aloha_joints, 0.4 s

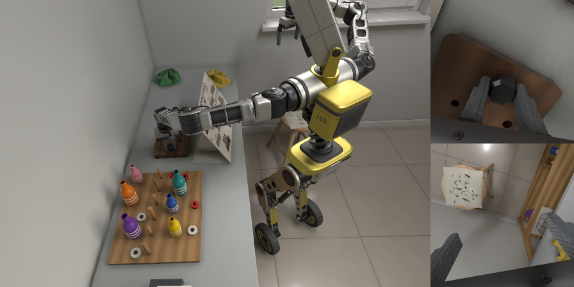R joints 118 41 -104 81 -70 97 -141, 498 -238 362, 0 0 -100, 0 100 0, 110. L joints 79 74 -107 70 -83 63 162, 401 547 58, 0 1 -100, 23 97 1, 32. Torso joints 417. Base. Camera -506 743 1003, 62 -31 -73, -49 -87 -5
[1.378, 1.293, -1.872, 1.226, -1.456, 1.097, 2.821, 0.29, 2.052, 0.709, -1.822, 1.405, -1.226, 1.699, -2.469, 1.00, 0.417, 0.000, 0.000, 0.000]

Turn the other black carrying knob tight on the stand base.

[1.338, 1.297, -1.818, 1.225, -1.468, 1.106, 1.950, 0.00, 2.052, 0.708, -1.822, 1.405, -1.226, 1.699, -2.469, 1.00, 0.417, 0.000, 0.000, 0.000]
